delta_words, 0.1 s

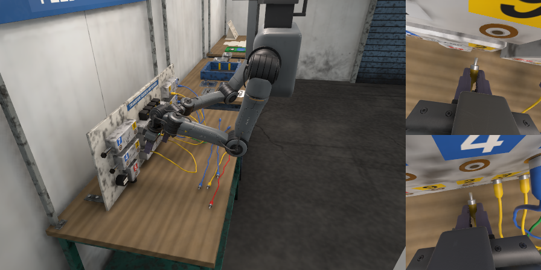R -223 764 1301, -34 91 24, 22 -18 96, 14. L -273 693 1085, -36 93 8, 22 0 98, 14. Base. Camera 871, -1 49 87, 100 2 0

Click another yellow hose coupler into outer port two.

R left 2 up 1 away 1 tipaway 0 close 13 L left 2 up 1 away 1 close 14 B500500500
